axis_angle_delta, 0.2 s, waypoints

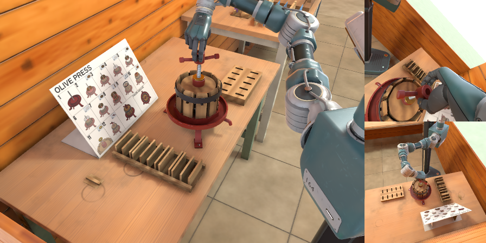R 209 -594 317, 3 -1 -100, 54 84 1, 30, tips 15 23 124, 24 67 125, 6 69 125, -10 43 56, -22 42 51. Base. Camera 477 304 838, -17 -73 -67, -98 22 1

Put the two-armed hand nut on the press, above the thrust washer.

position: -0.2 -0.1 -1.2; rotation: -0.17 -0.99 -0.03 1.2; gripper: 1.5; thumb: 0.2 2.3 -0.7; index: -0.1 -1.1 -0.3; middle: 0.0 -1.3 -0.5; ring: 0.0 0.0 0.0; little: 0.0 0.0 0.0
base: 0.0 0.0 0.0
